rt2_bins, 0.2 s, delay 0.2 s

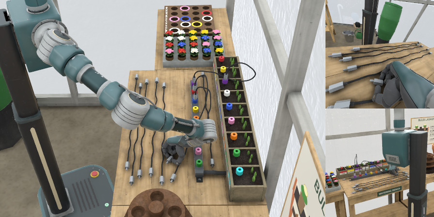R 363 -414 -4, -34 -12 -93, -33 94 0, 10, tips 19 28 107, 18 62 108, 7 44 74, -10 40 66, -22 39 59. Base. Camera -40 -1353 1192, 28 69 -67, 92 -40 -3

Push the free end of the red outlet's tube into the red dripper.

0 128 128 130 128 128 128 243 129 132 128 129 127 127 128 128 128 128 128 128 128 128 128 128 128 128
